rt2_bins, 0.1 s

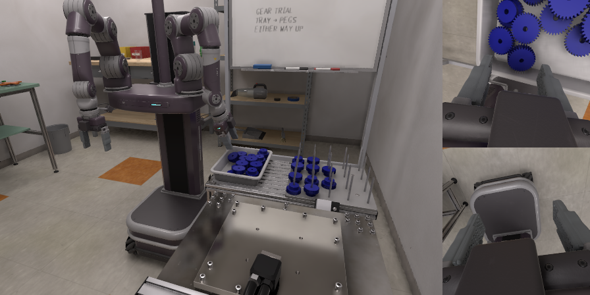R 332 -106 131, 0 0 -100, 0 -100 0, 94. L 61 374 100, -30 26 -92, 95 -5 -32, 62. Base. Camera 1087 691 524, -87 -31 -39, -33 94 -2

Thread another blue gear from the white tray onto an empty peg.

0 128 128 128 128 128 128 0 128 128 128 128 128 128 86 128 128 128
